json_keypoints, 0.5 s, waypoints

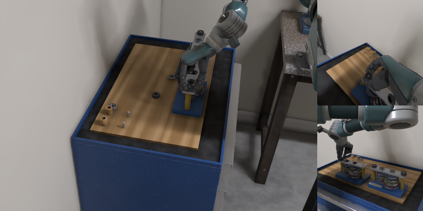R 420 -46 123, 2 25 -97, 95 29 9, 20, tips 15 29 125, 25 62 126, 6 64 126, -10 41 66, -21 39 59. Base. Camera 334 950 831, 14 -77 -62, -98 -21 3
{"arm": {"points": [418.1, -76.0, 239.4, 401.3, -51.7, 121.4, 439.2, -40.0, 125.1], "thumb": [14.9, 28.6, 125.2], "index": [24.6, 62.4, 126.3], "middle": [6.2, 64.4, 126.1], "ring": [-9.7, 40.7, 65.7], "little": [-21.4, 38.8, 59.3]}, "base": [0.0, 0.0, 0.000]}

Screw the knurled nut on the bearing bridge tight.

{"arm": {"points": [418.3, -75.9, 239.4, 409.3, -49.2, 122.2, 431.2, -42.5, 124.3], "thumb": [19.5, 63.1, 108.6], "index": [21.2, 47.1, 118.6], "middle": [5.3, 49.1, 117.6], "ring": [-9.6, 40.7, 61.1], "little": [-20.4, 39.3, 55.8]}, "base": [-0.7, -1.0, -0.001]}
